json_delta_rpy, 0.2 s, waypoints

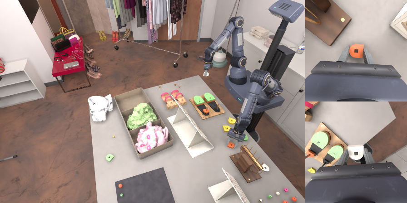R 353 -250 206, 0 0 -100, -63 -78 0, 46. L 478 396 17, 27 20 -94, 58 -82 0, 42. Base. Camera 1191 900 1241, -17 -68 -71, -95 31 -7

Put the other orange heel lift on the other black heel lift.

{"right": {"position": {"x": 0.0, "y": 0.3, "z": 0.2}, "grip": 0.33}, "left": {"position": {"x": 0.0, "y": 1.2, "z": 14.8}, "rotation": {"roll": -0.2, "pitch": -0.3, "yaw": 0.0}, "grip": 0.30}, "base": {"forward": 0.1, "left": 0.0, "turn_left": 0.0}}
